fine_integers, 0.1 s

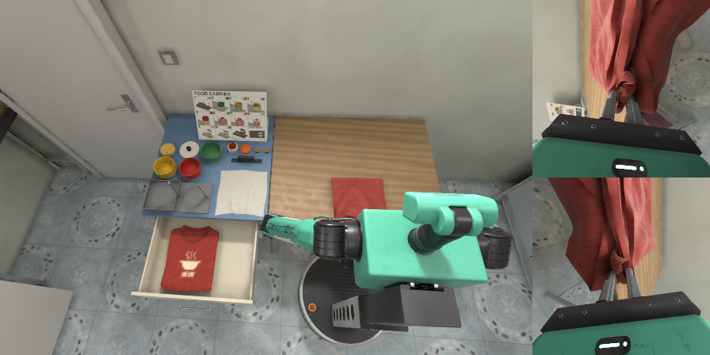R 270 -100 209, 87 2 -50, 50 0 87, 18. L 274 109 207, 87 1 -50, -50 0 -87, 18. Base. Camera -183 401 1625, 45 7 -89, 6 -100 -5
26974,-9984,20869,15795,15964,9260,1814,27377,10893,20730,-15841,15745,-9050,1809,0,0,0

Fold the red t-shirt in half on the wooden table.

26669,-10075,20903,15776,15944,9279,1813,27072,10903,20763,-15838,15739,-9051,1809,-1,4,0
